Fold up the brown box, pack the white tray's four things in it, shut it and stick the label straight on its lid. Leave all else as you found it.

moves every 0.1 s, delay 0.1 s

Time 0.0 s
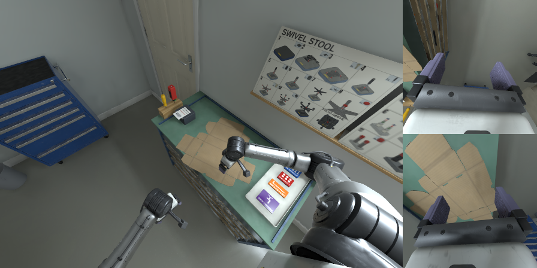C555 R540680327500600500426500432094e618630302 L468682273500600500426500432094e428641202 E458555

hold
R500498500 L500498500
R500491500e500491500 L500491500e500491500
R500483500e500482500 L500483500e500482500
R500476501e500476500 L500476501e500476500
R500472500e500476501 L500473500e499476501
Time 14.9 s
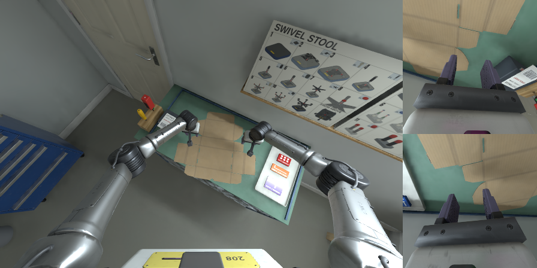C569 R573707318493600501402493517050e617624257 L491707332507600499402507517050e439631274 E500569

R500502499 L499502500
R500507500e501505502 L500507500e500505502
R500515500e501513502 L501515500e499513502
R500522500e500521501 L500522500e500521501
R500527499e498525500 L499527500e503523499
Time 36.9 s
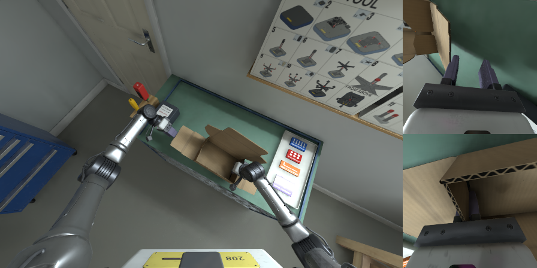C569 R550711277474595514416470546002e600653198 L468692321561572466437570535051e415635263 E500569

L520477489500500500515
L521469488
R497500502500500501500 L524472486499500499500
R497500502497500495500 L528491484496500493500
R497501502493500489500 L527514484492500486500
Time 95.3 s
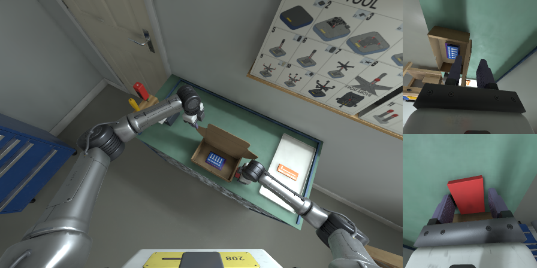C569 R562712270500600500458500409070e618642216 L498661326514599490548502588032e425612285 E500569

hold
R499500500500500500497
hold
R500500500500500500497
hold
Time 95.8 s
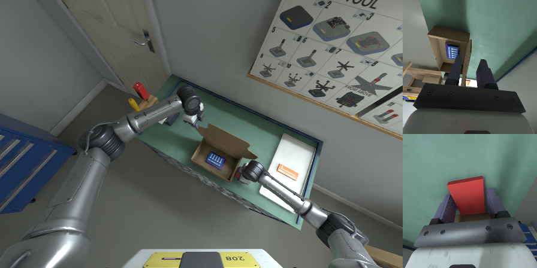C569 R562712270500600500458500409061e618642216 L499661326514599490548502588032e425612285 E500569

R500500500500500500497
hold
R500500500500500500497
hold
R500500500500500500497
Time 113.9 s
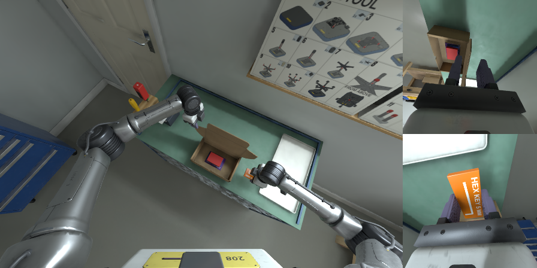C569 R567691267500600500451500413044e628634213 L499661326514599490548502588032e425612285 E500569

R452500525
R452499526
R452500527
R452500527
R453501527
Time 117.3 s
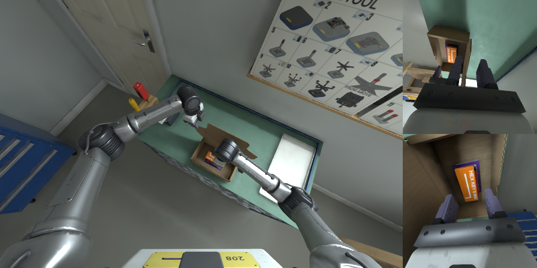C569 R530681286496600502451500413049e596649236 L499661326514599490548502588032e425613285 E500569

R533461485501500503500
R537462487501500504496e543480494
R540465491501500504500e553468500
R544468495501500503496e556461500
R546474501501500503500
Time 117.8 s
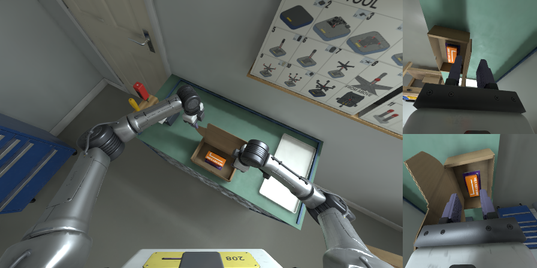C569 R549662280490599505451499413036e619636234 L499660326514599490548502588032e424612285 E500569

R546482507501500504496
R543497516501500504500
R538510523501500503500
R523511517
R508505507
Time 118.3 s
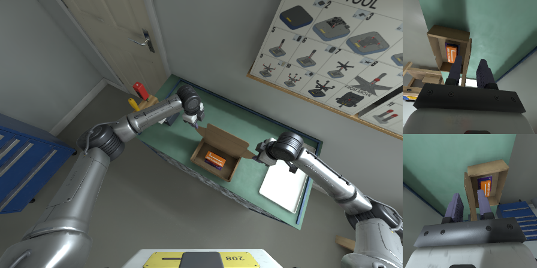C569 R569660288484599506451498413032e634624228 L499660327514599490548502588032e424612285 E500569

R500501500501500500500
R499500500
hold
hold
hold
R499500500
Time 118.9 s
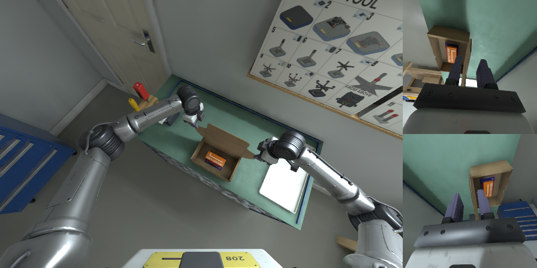C569 R569660288484598507451499413032e634624228 L499660326514599490548502588032e424612285 E500569

R499500500
hold
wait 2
Le498491504
Le496482509
R499501500 Le495477511
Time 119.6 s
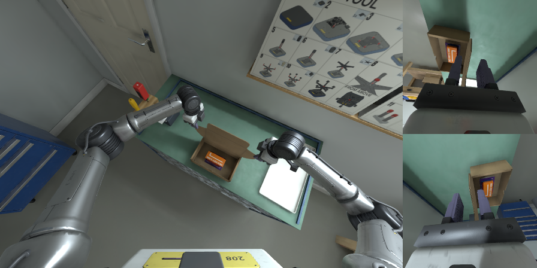C569 R569660288484598507451499413032e634624228 L499661326514599490548502588032e424609287 E500569

Le496477510
Le498480508
hold
hold
hold
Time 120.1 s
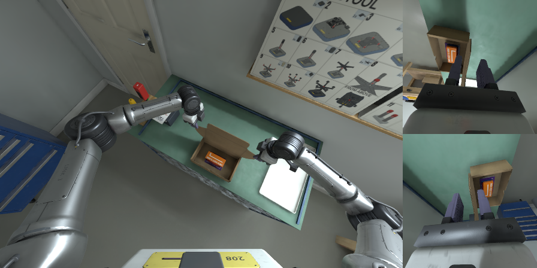C569 R568661288484598507451499413032e634624228 L499661327514599490548502588032e423602290 E500569

R498511500500500500497 L501512499500500500497
R497523501500500500496 L502523499500500500496
R496530501 L502530498
R496527502 L502527498
R497517502500500500469 L501518499500500500472
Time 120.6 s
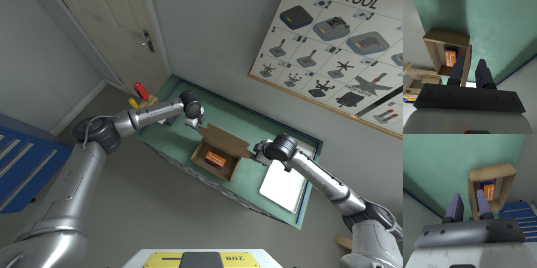C569 R567671288484598507452498413028e631628226 L499671326514599490548502587028e425607288 E500569

R499507500
hold
hold
R500499500
R499499500500502500500 L500500500500498500500
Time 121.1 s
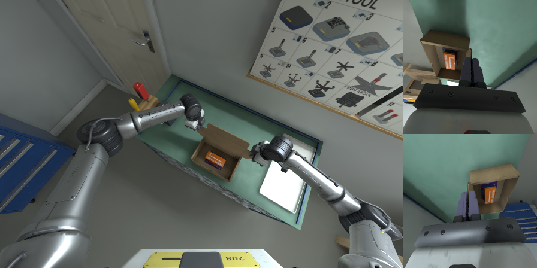C569 R567673288484598507451498413002e630629226 L499673326514598490548502588002e426608288 E500569

R497499497501511499500 L498500496501489499500
R494499493501522499500 L496500491502478499500
R491500490501528499500 L496500487501472500500
R490500490500530500500 L498500487500470500500e486505493
R490500493500530500500 L500500488500470500500e489505494
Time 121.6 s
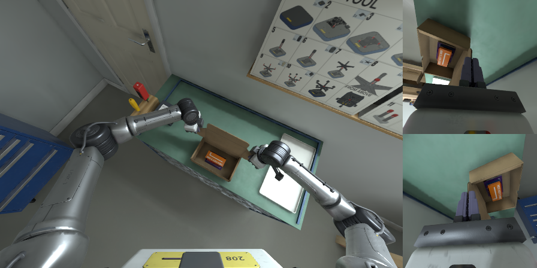C569 R564673285489599513423500436002e627634222 L498673322517599497514500599002e420610285 E500569

R489500494501530500500 L500500488501471499500
R488500494501529500500 L501501487501471499500
R488501494501529500500 L502501487501470499500
R488501497501529500500 L503501488501470499500
R487501498502530500500 L504501488501471498500
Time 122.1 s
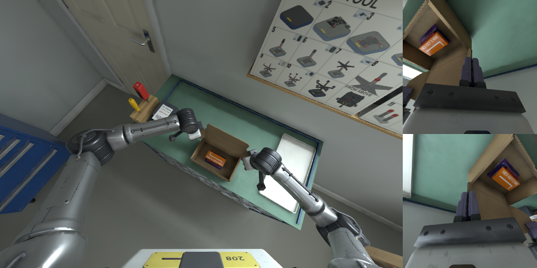C569 R558673282498598519401501483002e616643217 L498673315517598509461499592002e416615281 E500569

R487501499503530500500 L505502489501471498500
R487501498503529500500 L506502488502471497500
R487502499504528500500 L506503488503471496500
R486503499506528499500 L506503488504472495500
R486505497509526498500 L504506488506474493500e498518484
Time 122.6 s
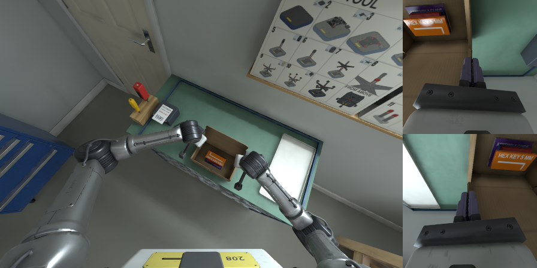C569 R552674282510597524406501535002e599653212 L501674309515597521421499561002e417624275 E500569

R486507495513523497500 L502508486510477490500e493519479
R488512491519516494500 L498513485516484487500
R489516486523509490500 L494517483521491485500
R491519483525503487500 L492520484524497485500
R493521484525499486500 L491521486526500486500
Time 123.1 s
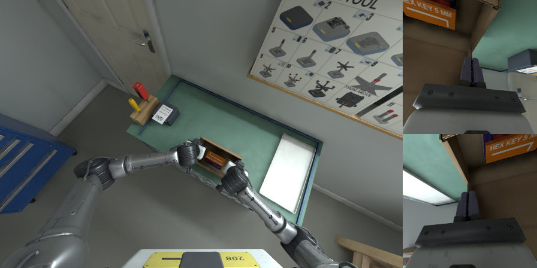C569 R545680277531580551418496556002e592656200 L500680302527581552409505541002e409635259 E500569

R496522487524496484500 L491522490527503488500
R497521489522495484500 L492521492525504490500e487517459
R498514493513496490500 L495514495516503495500
R500506497505498496500
L500501502501500500500
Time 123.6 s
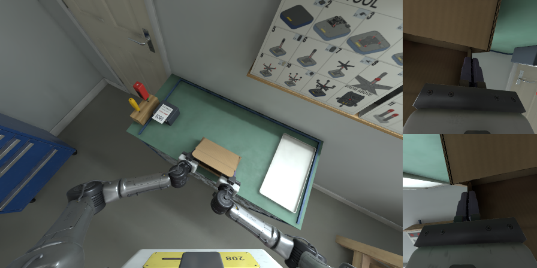C569 R544688272541555573414498551002e593655194 L497688298540555573412503547002e403642243 E500569

L500500502
hold
hold
hold
L500500501500499500516
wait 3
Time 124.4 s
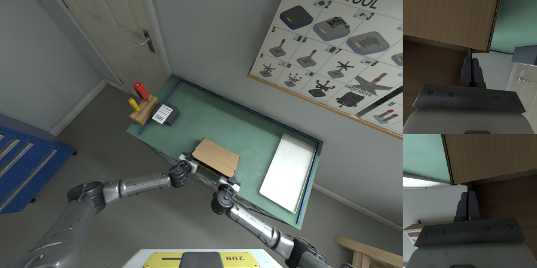C569 R544688272541555573414498550002e593655194 L498688298540555573412502547002e403642243 E500569

hold
hold
L495493490501501500500
L485481474
L479470462499501502500
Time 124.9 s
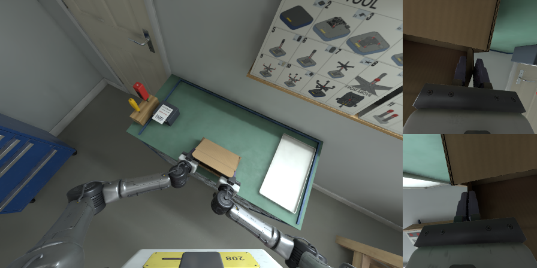C569 R544688272541555573414498550002e593655194 L496686296540554574412502547018e399641240 E500569

L482464459496501503500e473486490
L493459465490500506500e486487505
L504455472482500510500e506492524
L518456481475500514500e530499542
L530459489473501516500e554504553
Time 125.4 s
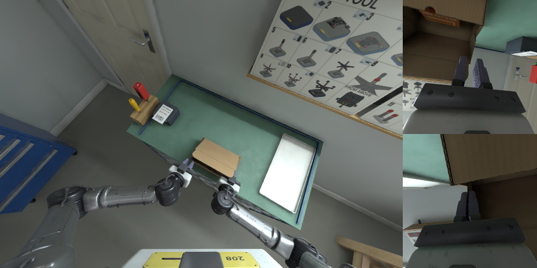C569 R544688272541555573414498550002e593655194 L492666278534571562412501547018e397636246 E500569

L541467495472502516500e572506554
L548479500472502516500e582505547
L542494503478501513500e568502530
L525509504488501507500e535502511
R499500499501500501516 L508516503e509502500
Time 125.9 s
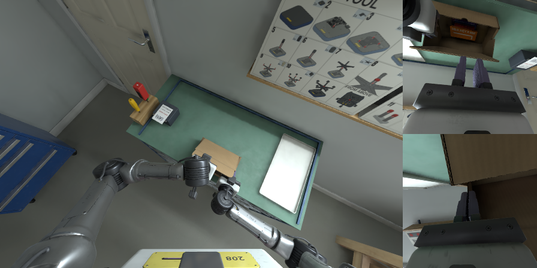C569 R544688272541555573414498550002e593655194 L511656277513596524413500548018e428638264 E500569

L500511501
hold
hold
hold
hold
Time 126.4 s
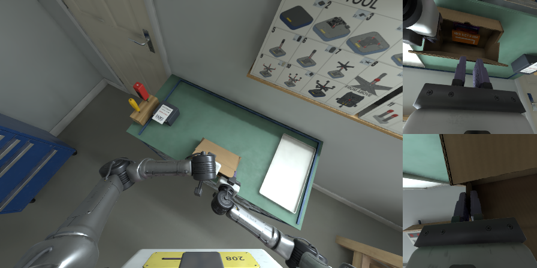C569 R544688272541555573414497550017e593655194 L512659277513597522413500549018e428639264 E500569

hold
hold
R496494492500500499500
R488482476499499499500e496499488
R495479466499498499500e506494482
R518486470498497499500e527486481 L500501500
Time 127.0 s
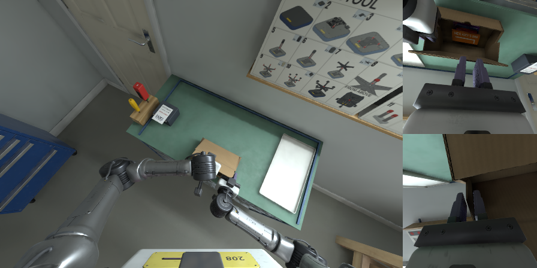C569 R541683266540555573413498549018e593654189 L512659277513597523413500549018e428639264 E500569

R540494483494492498500e549477490
R548497497488484496500e564468505
R545499510484478495497e567463521
R539500523482474495500e562461535
R530502534480473495500e550464545
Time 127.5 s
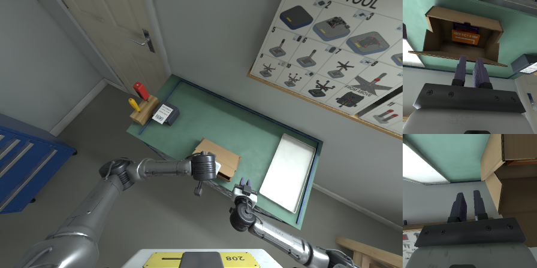C569 R560681262526566571404510525018e623638194 L512659277513597523413500549018e428639264 E500569

R521502541479473495496e537469550
R510504545479473495495e522477553
R501505546480473495500
R493506546480473495500
R486506544479472495500
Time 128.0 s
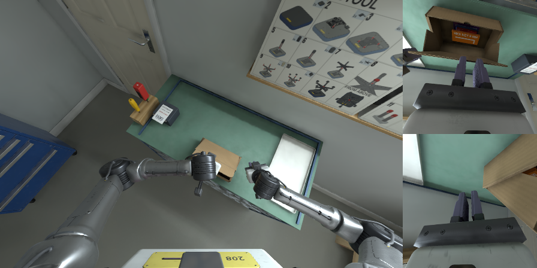C569 R567683284503587550406520472010e633627221 L512659277513597523413500549018e428639264 E500569

R478507541479472495497
R473507538479472495500
R468509535480473495500
R465509531480473495500
R462511526483476496495
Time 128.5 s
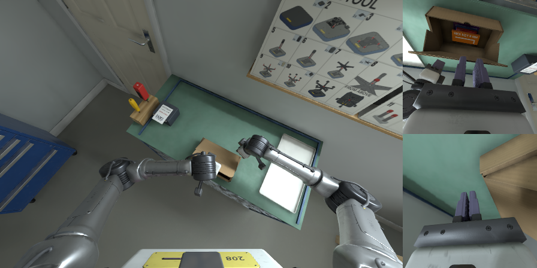C569 R555687305496599514433508426004e617630250 L512659277513597523413500549018e428639264 E500569

R459512523487482497500
R459516517493490498500
R461521510
R471525501
R483527494500500500500
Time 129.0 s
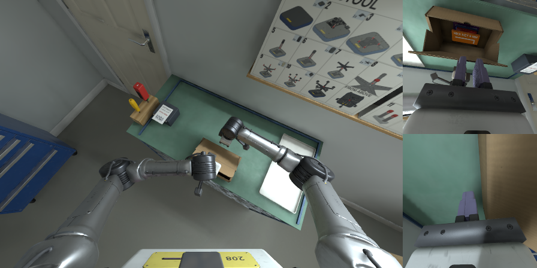C569 R534696314499600497452497412000e595634263 L512659277513597523413500549018e428639264 E500569

R493521492
R498511495
hold
hold
hold
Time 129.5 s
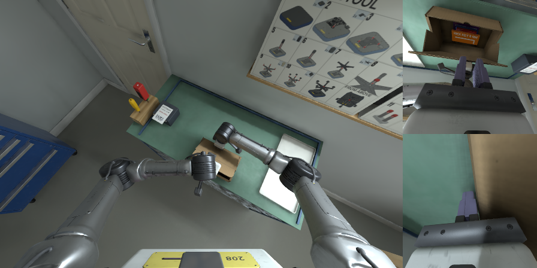C569 R531702312499600497452497412000e592636262 L512659277513597523413500549018e428639264 E500569

hold
R501500500
hold
R501500500
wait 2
R500500500501500500500 L498508495514499492500
R501499501502500499500 L495515491527499485500
R500500499503500498500 L492521486531500483500
R500500500504500498500 L493523489530500483500
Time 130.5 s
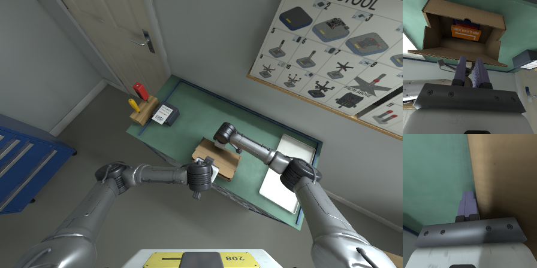C569 R532702312499600499452499412000e593636262 L511663275524586545412500548018e418642255 E500569

R500500501505500497500 L495526492528500485500e470509464
R499500500505500497500 L497529494524500487500
R499500499506500497500 L499531499519501490500
R498500498506500497500 L502533504513501493500
R497500497505499497500 L506533512
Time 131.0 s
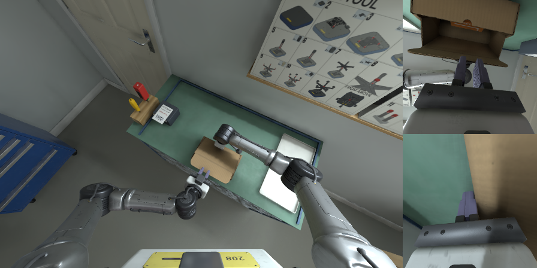C569 R533702314505599509451510413000e594636261 L508676271541554573412500548018e408646239 E500569

R497500497503499498500 L510531518501500500500e513504506
R498500498504500498500 L512525522491500505500e518499520
R499500499506500497500 L512519522483500509500e521495528
R500499500510500494500 L507516513484500509500e515496521
R501499501514500492500 L501516502489500506500e508499509
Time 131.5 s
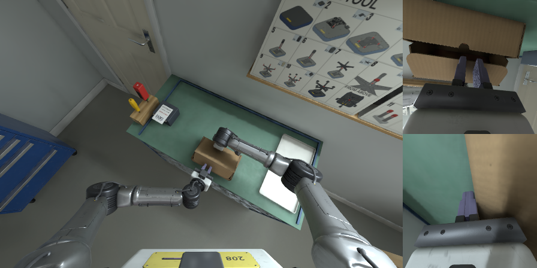C569 R533701314510598518453521414000e594637261 L513689279537565566412500548018e416646246 E500569

R500499500517500491500 L496516494e501501499
R500499500518500490500 L495512491498500501500
R500498501517500490500 L494505489
R500498501516500491500e496503500 L492498486
R500498501515500492500 L490494484
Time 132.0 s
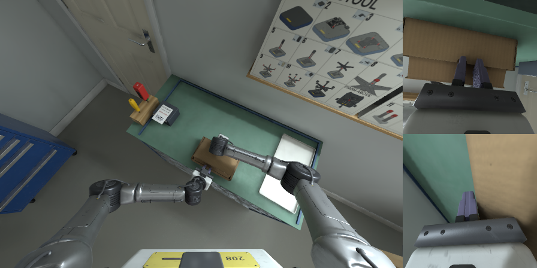C569 R533699315524587544458550424000e592638259 L511694275534571562412500548018e414647244 E500569

R500498501515500492500 L489494484
R500498501515500491500 L489494486
R501498501515500491500 L489494488
R500499500510500494500 L492496492
hold
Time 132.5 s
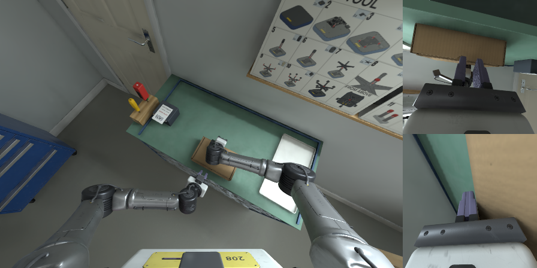C569 R534697316535569563466572439000e590640259 L506691268534571562412500548018e409646240 E500569

hold
hold
R500498499498500501500 L481497513506506508503e487487512
R499493497495500503500 L462494527513511516504e474476520
R497488494491500505500 L451493536516514520500e467470521
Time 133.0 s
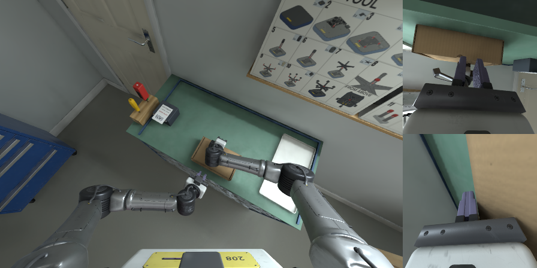C569 R534696315535570562466571438000e591639259 L501690271533570564415491553019e403641244 E500569

R496487489488500507500 L453494536516514520500e469470517
R499488484486500508500 L456495535516514520500e471470514
R500488483485500508500 L456497535516513521504e474471512
R502488484485500508500 L456497537516513520500e476472510
R503488485486500508500 L456497538516513520500e478472508
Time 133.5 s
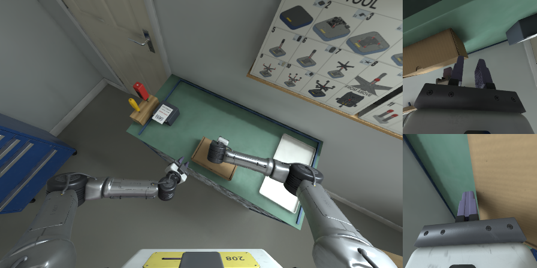C569 R533690309524586544458550424000e597637258 L477688289526560576441447562026e389626251 E500569

R505488484486500508500 L457498538516514520500e480474506
R505488484485500508500 L459500538516514520504e483477504
R507489484485500508500 L460500539516513520500e487480504
R507489484486500508500 L461500540516513520500e490482504
R508490484486500507500 L463501541516513520500e493486505
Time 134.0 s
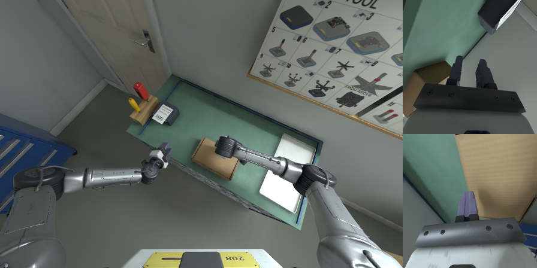C569 R536684300511597520453523415000e605634256 L455687310527546585481416551030e381615254 E500569

R508490485486500507500 L464503542515513520504e497490506
R506492488488500506500 L467505544513512517500e502494509
R505494492491500505500 L471507546511509513500e508498512
R502497495 L479511548506505508500
L486513547
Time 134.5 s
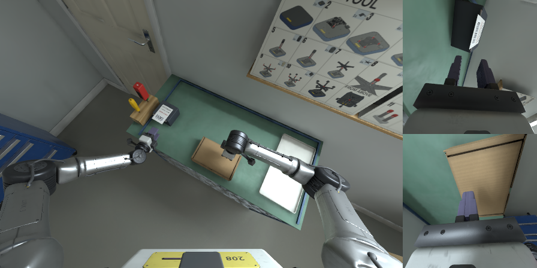C569 R539679294500600500452500412000e610632254 L438689332532534588516406530034e383612259 E500569

L494509531
L498503511500499500503
hold
hold
hold
